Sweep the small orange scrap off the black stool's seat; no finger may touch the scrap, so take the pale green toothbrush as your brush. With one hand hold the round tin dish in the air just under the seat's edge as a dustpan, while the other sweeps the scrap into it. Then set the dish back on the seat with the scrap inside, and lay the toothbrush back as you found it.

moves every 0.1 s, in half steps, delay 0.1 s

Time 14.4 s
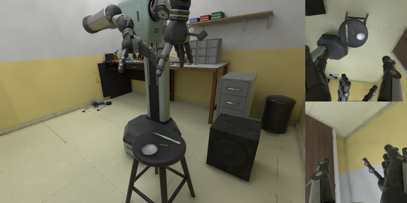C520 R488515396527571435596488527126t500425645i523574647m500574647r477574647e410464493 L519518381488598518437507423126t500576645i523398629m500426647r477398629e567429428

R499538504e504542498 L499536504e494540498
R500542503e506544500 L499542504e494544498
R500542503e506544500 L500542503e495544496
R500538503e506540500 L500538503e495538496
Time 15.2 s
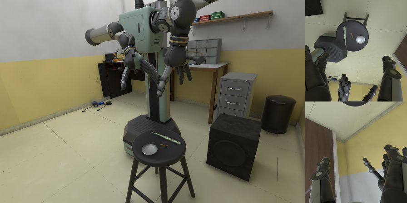C520 R488532396527570435596488527126t500425645i523574647m500574647r477574647e410482493 L519536381488598518437507423126t500576645i523398629m500426647r477398629e567447428

R499542502e504546498 L499542502e495544496
R500540503e503544500 L500538503e495542496
R500536503e504538498 L500534503e497538497
R500536503e504540498 L499538504e495540496
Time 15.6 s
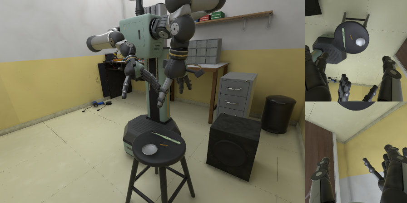C520 R488542396527570435596488527126t500425645i523574647m500574647r477574647e410491493 L519545381488598518437507423126t500576645i523398629m500426647r477398629e567456428

R500536503e504540498 L499538504e494540498
R500540503e503542500 L500540503e494542498
R500542503e503544500 L500540503e495544496
R499538502e503542500 L500538503e495542496
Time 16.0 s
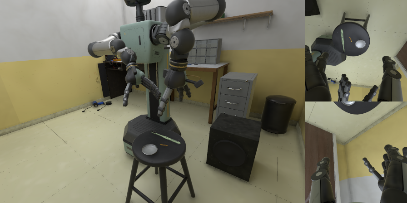C520 R488551396528570435596488527126t500425645i523574647m500574647r477574647e411500493 L519554382488598518437507423126t500576645i523398629m500426647r477398629e567466428

R497536503e503540500 L500536503e494540498
R497538503e503540500 L500538503e494540498
R500538503e504540498 L500538503e494540498
R500540503e504542498 L500540503e494542498
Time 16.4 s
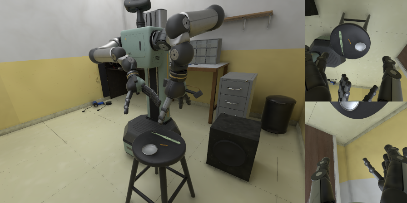C520 R488560396527570435596488527126t500425645i523574647m500574647r477574647e410509493 L519563382488598518437507423126t500576645i523398629m500426647r477398629e567474428

R500542503e504544498 L499540502e495544496
R500542503e504544498 L499540502e495544496
R500538503e504544498 L500538503e497542497
R500532503e504538498 L500532503e496540499
